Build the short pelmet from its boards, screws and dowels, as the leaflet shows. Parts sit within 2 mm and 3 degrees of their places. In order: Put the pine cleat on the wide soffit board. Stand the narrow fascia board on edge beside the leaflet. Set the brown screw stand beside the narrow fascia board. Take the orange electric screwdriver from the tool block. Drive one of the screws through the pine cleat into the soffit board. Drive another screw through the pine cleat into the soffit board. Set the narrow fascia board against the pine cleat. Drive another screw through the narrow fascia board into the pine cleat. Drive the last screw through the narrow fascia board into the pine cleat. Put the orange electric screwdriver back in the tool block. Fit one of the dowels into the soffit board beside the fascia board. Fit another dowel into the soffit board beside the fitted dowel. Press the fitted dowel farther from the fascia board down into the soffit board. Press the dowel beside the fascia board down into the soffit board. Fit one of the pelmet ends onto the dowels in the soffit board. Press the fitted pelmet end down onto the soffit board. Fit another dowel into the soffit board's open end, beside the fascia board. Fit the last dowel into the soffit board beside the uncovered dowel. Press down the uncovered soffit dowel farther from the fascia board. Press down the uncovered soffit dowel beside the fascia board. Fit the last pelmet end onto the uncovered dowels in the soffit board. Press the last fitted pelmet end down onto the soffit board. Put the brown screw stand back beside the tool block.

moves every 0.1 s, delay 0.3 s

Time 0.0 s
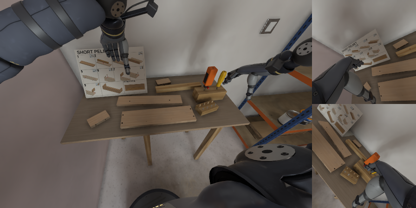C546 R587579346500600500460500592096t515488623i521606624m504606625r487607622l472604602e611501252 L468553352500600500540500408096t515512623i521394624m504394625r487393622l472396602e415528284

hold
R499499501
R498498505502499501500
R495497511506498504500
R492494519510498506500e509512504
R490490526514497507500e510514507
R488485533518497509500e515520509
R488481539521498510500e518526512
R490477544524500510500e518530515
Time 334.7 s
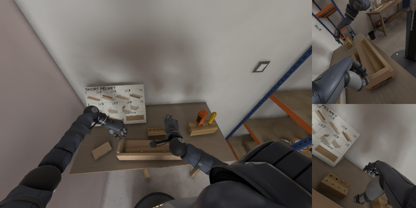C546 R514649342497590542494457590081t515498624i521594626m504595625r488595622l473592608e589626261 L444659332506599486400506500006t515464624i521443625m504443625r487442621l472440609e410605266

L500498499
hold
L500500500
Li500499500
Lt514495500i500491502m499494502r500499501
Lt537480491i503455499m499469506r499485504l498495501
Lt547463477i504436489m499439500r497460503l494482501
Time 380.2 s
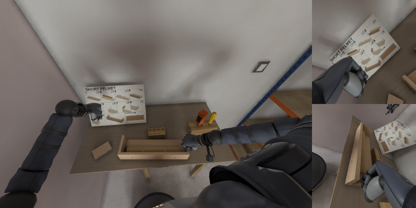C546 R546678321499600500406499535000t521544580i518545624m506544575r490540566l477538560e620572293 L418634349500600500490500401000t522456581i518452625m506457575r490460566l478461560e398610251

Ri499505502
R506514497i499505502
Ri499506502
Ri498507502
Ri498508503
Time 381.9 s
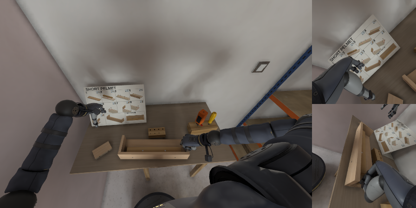C546 R545679321499600501406499535000t521544580i518543623m506544575r490540566l477538560e620574294 L418634349500600500490500401096t515509624i520398625m504399626r488403623l472405607e399610252

R505507498i496519505 L499507497500496500500t500489501i500509500m500512500r500511500l500503502
R505500498i496519505 L497513492500492500500t500492501r500511500l500506503
R503491499 L494520485500488500500t500495500i501502499m500505500r500504500
R500482500i497514502 L492525480500484500500r500502500l500501500
R499472500i501492498 L490527476500482500500t500492501i500502501m500502500l500501501
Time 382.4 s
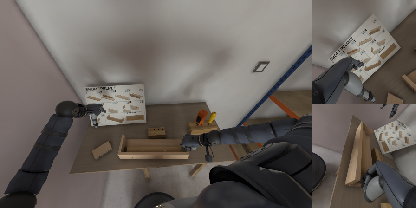C546 R546678320500600500406500535000t521544580i517548625m506544575r490540566l477538560e620572293 L418635347500600500494500400087t515505625i520404627m504401625r488402622l472400605e398612248

R500467499500501500500i502487497 L490528475500482500500t500498500i500502500m500502500
R501467501500505500500 L491527477500483500500t500492501i500504501
R502470502500510500500i501496499 L492525480500484500500t500502500i500500499l500499500
R502472503500512500500i500501500 L492526480500483500500l500501500
R502473504500514500500i500501500 L492528477499482500500t500504499l500501500
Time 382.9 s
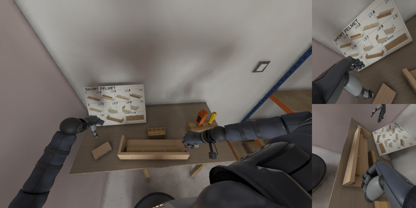C546 R547663320500600500407500538000t521544580i517548625m506544575r490540566l477538560e622559293 L412651334500600501528500404077t515498625i521407626m504406625r488405622l472404607e401620234

R502477502500513500500 L492530477499483500500i500499500
R502483501500510501500 L491532478500484501500
R501490501i500502501 L494532485500488501500
R501497501500502500500 L498528494
R500500501 L500519499
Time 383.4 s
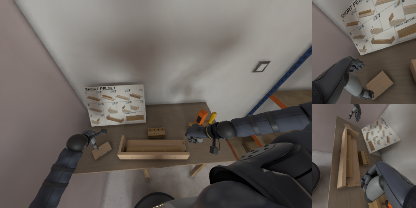C546 R548650321500600500417500556000t521544580i518546624m506544574r490540566l477538560e623546290 L408665324500600500555500417079t515500624i521406625m504406625r488405622l473408608e408627222

L500508500500500500500
L500501500
hold
hold
L500505500
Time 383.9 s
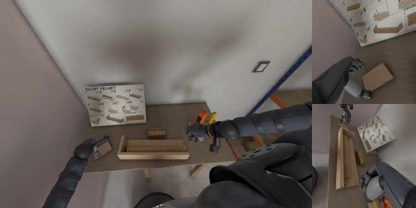C546 R548649322500600500419500559000t521544580i518548625m506544575r490540566l477538560e623545289 L407675320500600500561500421079t515500624i521406625m504406625r488405622l473409608e410629220

L500513501
L500518500500499500500
L500517500
L500515499
L500514499
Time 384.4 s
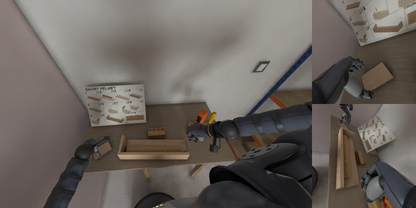C546 R548649322500600500419500559000t521544580i518548625m506544575r490540566l477538560e623545289 L407679321500600500562500421079t515500624i521406625m504406625r488405622l473409608e412629220

L500509500
L500504500
hold
hold
Lt500498500i500501500m500501500l499500500
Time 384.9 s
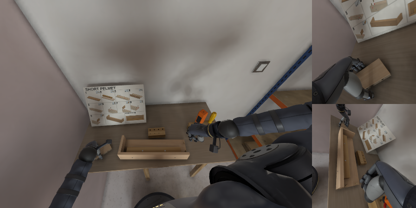C546 R548649322500600500419500559000t521544580i518548625m506544575r490540566l477538560e623545290 L407685321500600500562500422079t515500624i521406625m504406625r488405622l473409608e413630221

Lt500490500i500509500m500509500r500508500l500506501
Lt500487500i500512500m500512500r500511500l500505501
Lt500489500i500512500m500512500r500511500l500503500
Lt500493500i500503500m500501500l499500499
Lt501476497i500510499m500504499r500504500l499500498
Lt503457489i499519497m500509498r500505499
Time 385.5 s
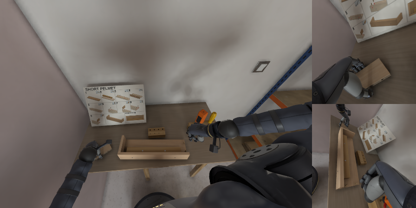C546 R548649322500600500419500559000t521544580i518548625m506544575r490540566l477538560e623545290 L407686321500600501562501422060t515491624i521415625m504415626r488414622l474417611e413630220

Lt504453485i499525496m500513497r500507499
Lt503455486i499527496m500515497l499499499
Lt502461489i500524496m501514497r501506499l500503500
Lt500468492i500520497m501511498
Lt499476496i501515499m501508499r501503500
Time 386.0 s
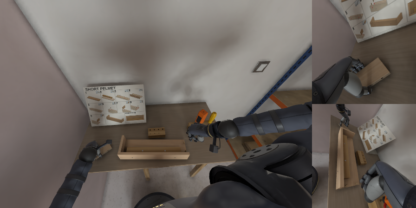C546 R548649322500600500419500559000t521544580i518548625m506544575r490540566l477538560e623545289 L407686321500600500562500422055t516486624i520416625m504416625r487416622l473418609e413630220

L500492500t498485498i501510500m500506500r500502500
L500481500t497489499i500507500m500504500e492496500
L500475500t497491499i500506500r500501500
L500475500t499490499r500502500
L500482500t500484498i500509499m500505499
